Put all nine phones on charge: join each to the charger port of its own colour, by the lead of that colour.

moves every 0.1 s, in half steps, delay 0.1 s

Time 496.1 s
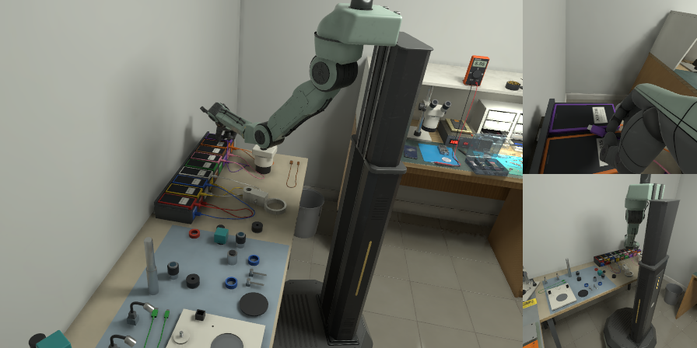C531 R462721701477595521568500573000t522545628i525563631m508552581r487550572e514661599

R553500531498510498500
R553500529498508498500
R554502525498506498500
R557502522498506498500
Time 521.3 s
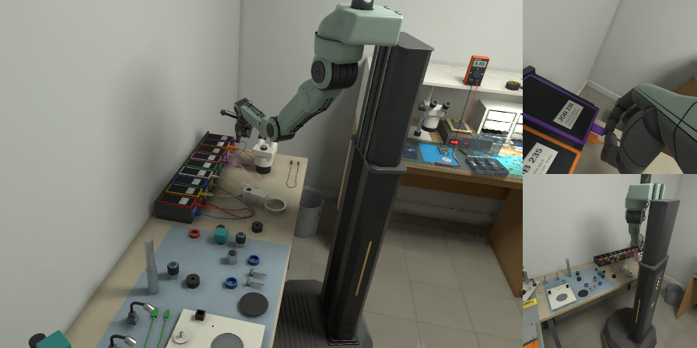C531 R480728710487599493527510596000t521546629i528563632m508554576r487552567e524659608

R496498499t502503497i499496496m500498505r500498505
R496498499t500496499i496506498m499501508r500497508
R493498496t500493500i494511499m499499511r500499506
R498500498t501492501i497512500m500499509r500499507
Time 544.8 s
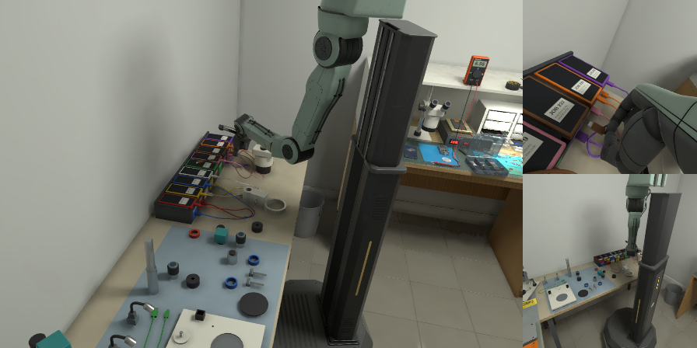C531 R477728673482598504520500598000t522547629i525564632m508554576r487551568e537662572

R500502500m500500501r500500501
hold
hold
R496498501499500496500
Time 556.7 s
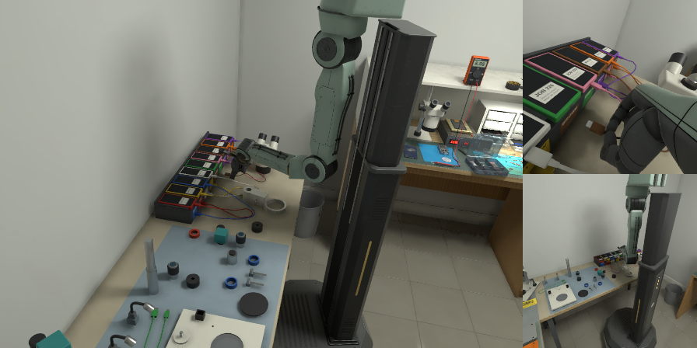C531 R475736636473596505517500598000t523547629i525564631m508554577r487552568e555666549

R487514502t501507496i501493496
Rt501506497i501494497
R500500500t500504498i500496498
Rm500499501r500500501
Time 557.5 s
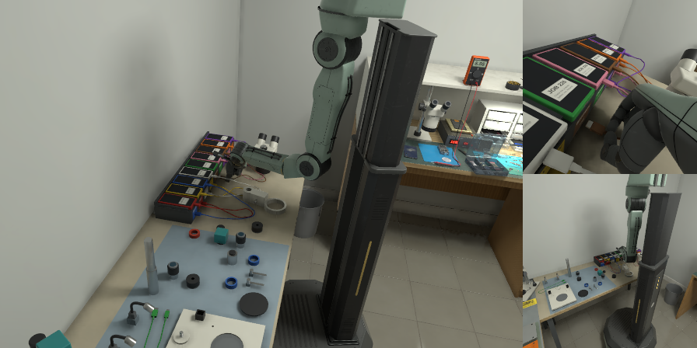C531 R470740637475597505518500598000t522547629i525564631m508553577r487551569e549666554

R489500502
R491500502
R492500500
R492498500i501496498
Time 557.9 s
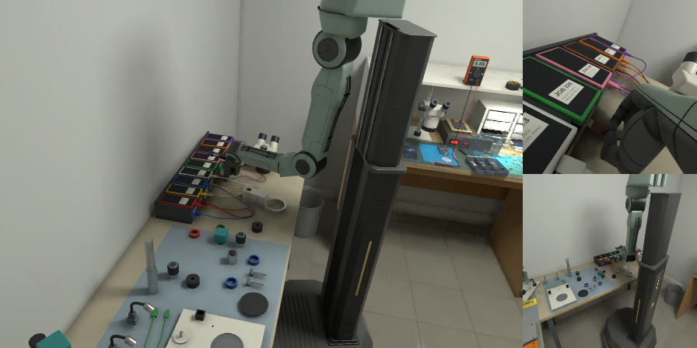C531 R468740637477597505520500598000t522547629i525564631m508553578r487551570e547665555

R494498501i501495497m500500499
Rt501506497r500501499
Ri501494497m500501498r500501498
Rt502507496i502493496
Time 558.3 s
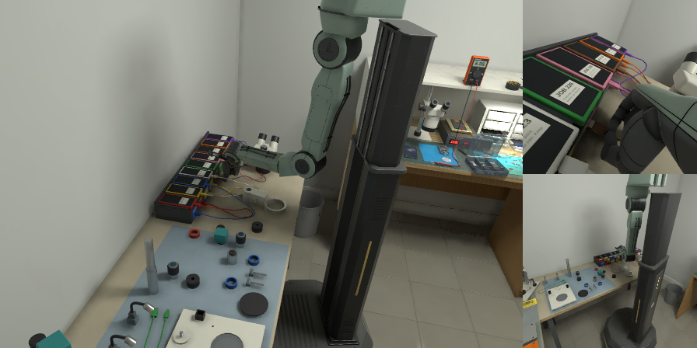C531 R468740637477597505520500598000t521547629i525565631m508553578r487551569e547665555

Rt502508496i502492496
Rm500500499
hold
R500498500
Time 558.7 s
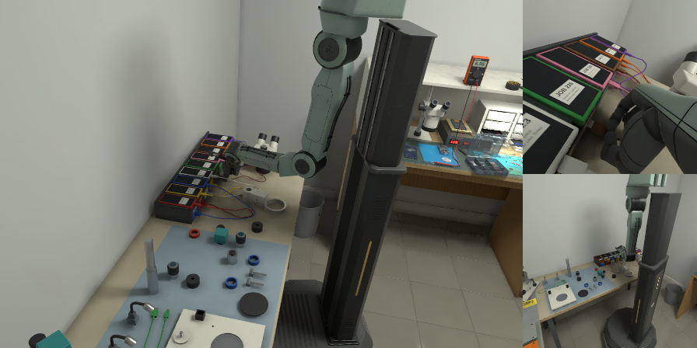C531 R468740637477597505520500598000t522547629i526564631m508554576r487552568e547665555

R506498499
R511500498
R513502498t501506497i500495497
Rt501504498i500496498
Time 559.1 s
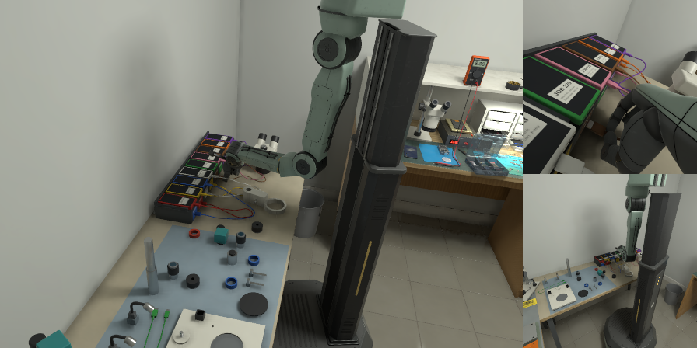C531 R470740637477597505520500598000t522547629i526564631m508554576r487552568e549666554

Rm500499501r500500501
Rm500499502
Rr500499502
hold
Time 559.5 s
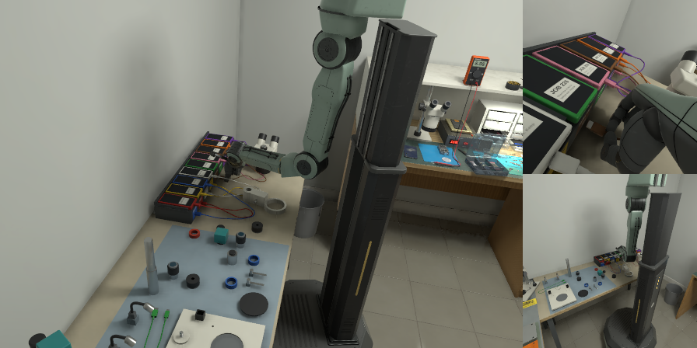C531 R470740637477597505520500598000t522547629i525564631m509553577r487551569e549666554

R494502501
R489504502
R487502502
R489500502
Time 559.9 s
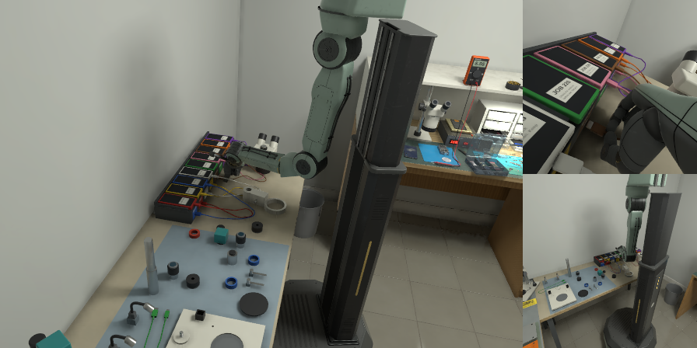C531 R469741637477597505520500598000t522547629i525564631m508553578r487551570e547665555

R494500501
Ri500496497
Rt502505497i501495497r500501499
Rt502506496i501494496m500501499
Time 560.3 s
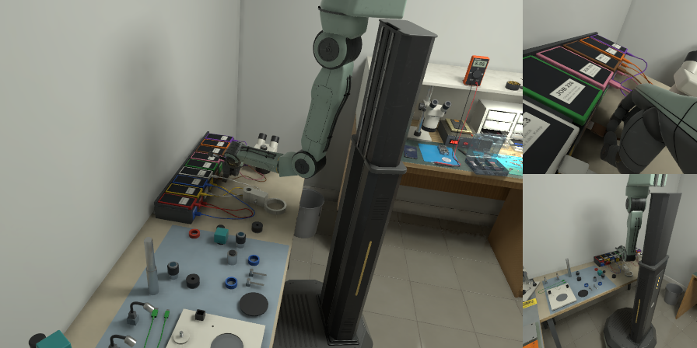C531 R468741637477597505520500598000t522547629i525565631m508553578r487551570e547665555

Rt502507496i501493496r500501498
Rt501508496
Ri502492496m500500499
hold
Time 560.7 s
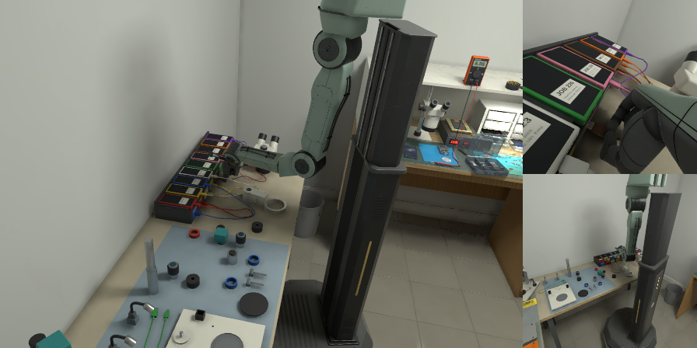C531 R468741637477597505520500598000t522547629i525565631m508554577r487552568e547665555

hold
R504498499
R509498498498502500500
R511498496495504497500t501507497i500493496
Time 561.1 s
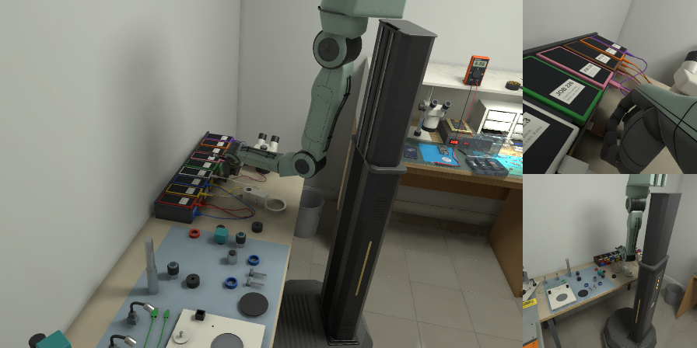C531 R469740637477597505520500598000t522547629i526564632m508554576r487552568e548665555

R507496495494504499500t502505498i500495497
R503498496496502499500t501504498i500496498m500500501r500500501
Rr500499501
R500500500m500499502r500499502
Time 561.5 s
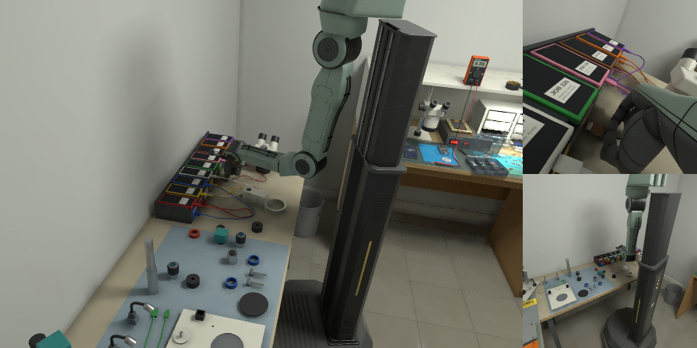C531 R470740636478597502522503597000t522547629i525564631m508554576r487552568e547665555

hold
hold
R500500502503500507500
R500498502506498511500
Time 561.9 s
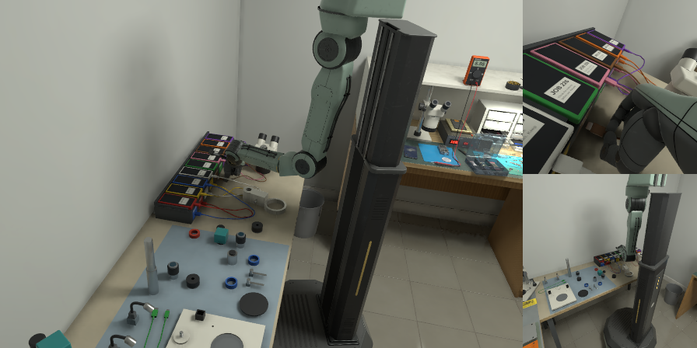C531 R470740637476597503522503597000t522547629i525564631m509553578r487551570e548665554

R500498500508498512500
R500498500508498512500
hold
hold
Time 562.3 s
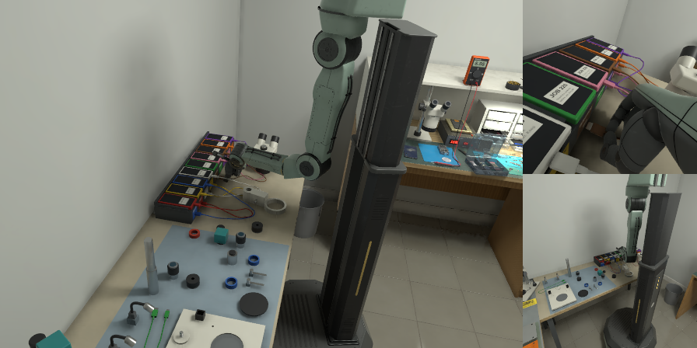C531 R469740637469595507520500598000t522547629i525564631m509553578r487551570e551666552

R500500502500500502500
hold
hold
R496498499
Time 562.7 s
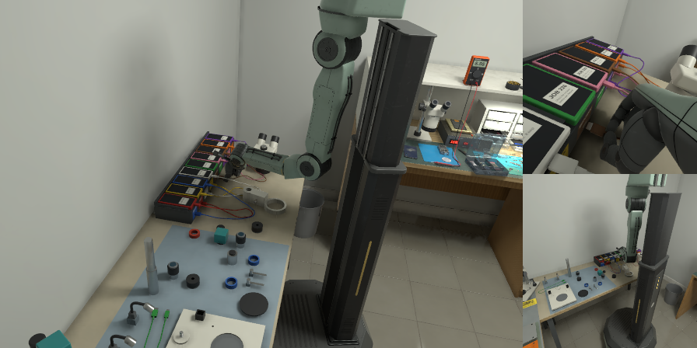C531 R469740637468595506520500598000t522547629i525564631m509553578r487551570e552666552

R492498500
R489500502
R491500502
R494498501
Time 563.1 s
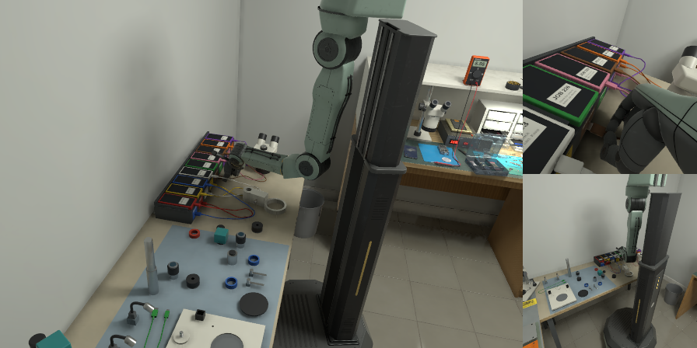C531 R468740637468595506520500598000t522547629i525564632m509553578r487551570e550666553

Rt501505497i501495497
Rm500501499r500500499
Rt501506496i501494496
Rt501507496i501493496m500501498r500501498
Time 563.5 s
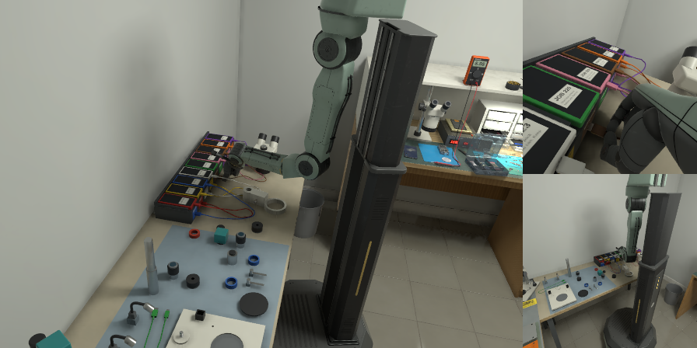C531 R467739637468595506521500598000t522547629i525565631m509554577r487551569e550666553

Rt502508496
Ri502492495
Rt502509495i502491494
R494500501t502511494i502489493
R489500502
R489500502t502512494
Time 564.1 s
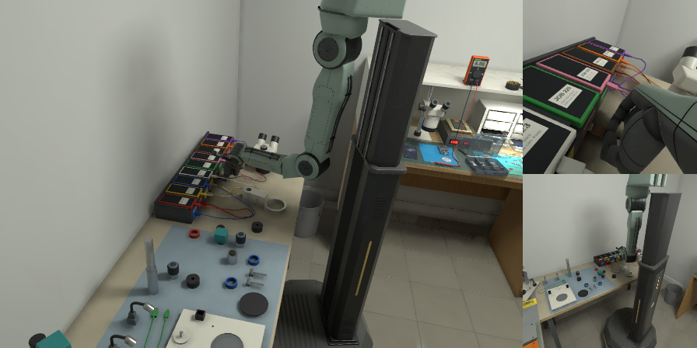C531 R467740637468595506521500598000t522547629i525565631m509554576r487552568e550666553

hold
R489498502
hold
R491498502
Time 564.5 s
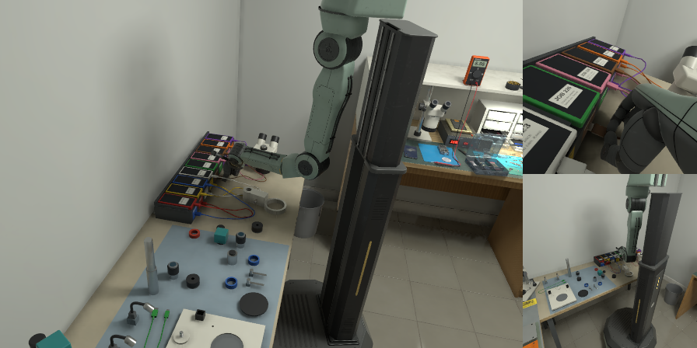C531 R467740637468595506521500598000t522547629i525565631m509554576r487552568e550666553

R498498502t502510495i502490494
R504498499t502509495
R511498496500500498500i502491494
R515498495500502498500t502507496i502492495
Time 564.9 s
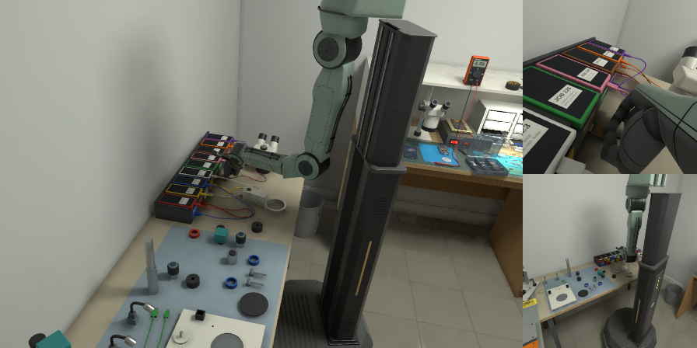C531 R468739637468595506520500598000t522547629i525565631m509554576r487552568e551666552

R511498496t501505498i501495497
Rt501504498i501496497
Rm500499501r500499501
Rm500499502
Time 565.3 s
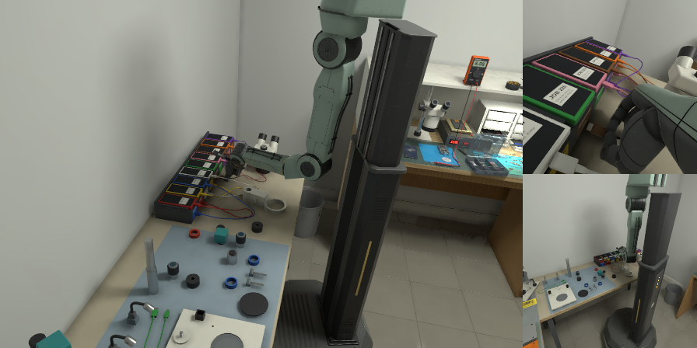C531 R470739637469595507521500598000t522547629i525565631m509554576r487552568e552666552

R502500500r500499502
R511500498
R519498496
R519486496
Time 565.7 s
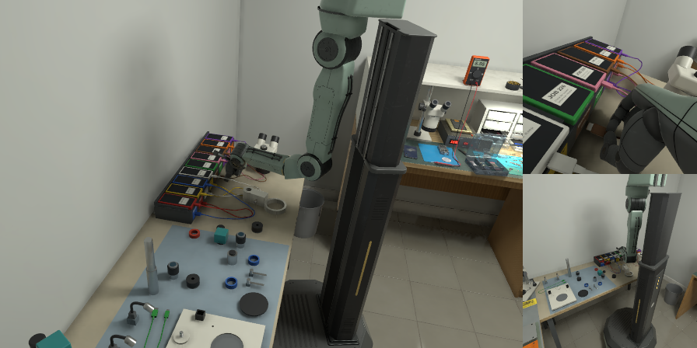C531 R471739636469595507521500598000t522547629i525565631m509553578r487551570e553666551

R511472498
R504466499
R502464500
R500462500
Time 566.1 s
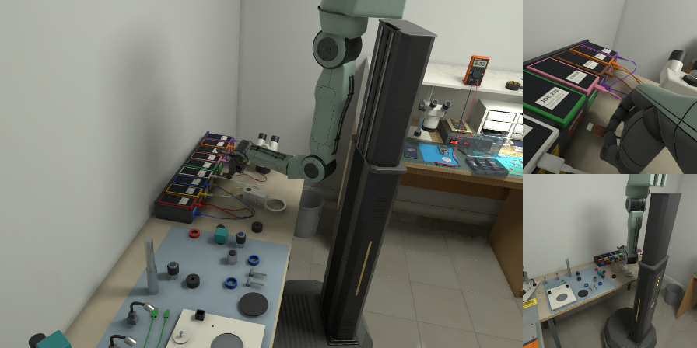C531 R473733636469595507521500598000t522547629i525565631m509553578r487551570e556666549

R498460500
R498460500
R496460501
R479464504500498500500
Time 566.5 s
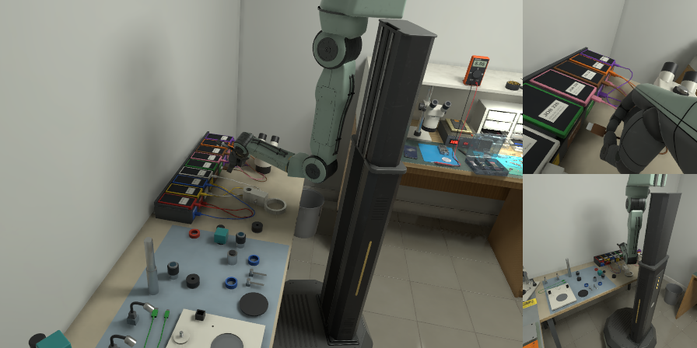C531 R473725636469595507521500598000t522547629i525565631m509553578r487551570e556666548

R455466509
R428472514500498502500
R411480519499496504500
R411496519
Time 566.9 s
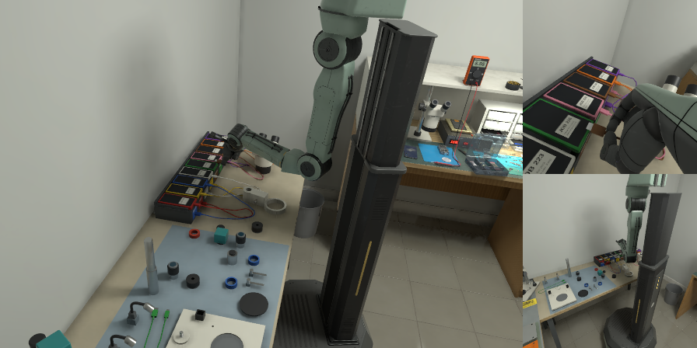C531 R461717638468594507520500598000t522547629i525565631m509553578r487551570e546665556

R423514515i501495498
R454526507t501505497i501494497r500501499
R485530503502500500500t501506497m500501499
R500530500t501507496i501493496r500501498
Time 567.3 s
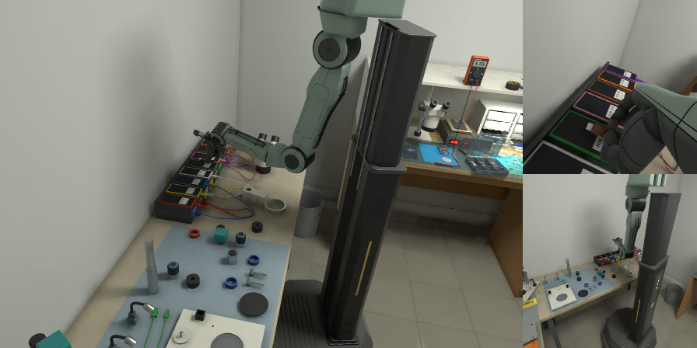C531 R448720641467594506519500598000t523547629i525565631m509553578r487551570e537664561

R502526500t501506497i501494497m500501498
R502516500t500504498i500496498m500500499
Rm500499501r500499501
hold
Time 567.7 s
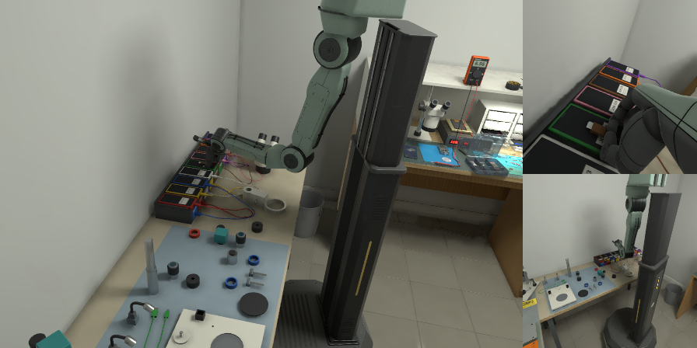C531 R448725641467594507519500598000t522547629i525564631m509554576r487552568e537664561

hold
Ri501497498m500500502r500500501
Rt500499499i500502499m500498504r500499505
Rt500494499i499507499m499499508r500497508
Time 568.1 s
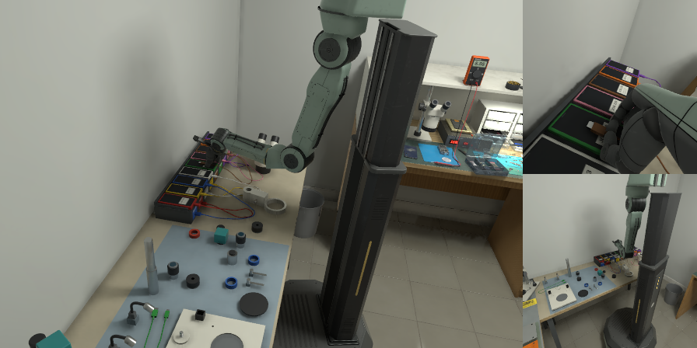C531 R448725641467594507519500598000t522547629i525565631m509553579r487550570e537664561

Rt500492500i499509500m499500507r500497508
Rt500491501m500500503r500499506
Rt500493501m500500503
Rm500500503
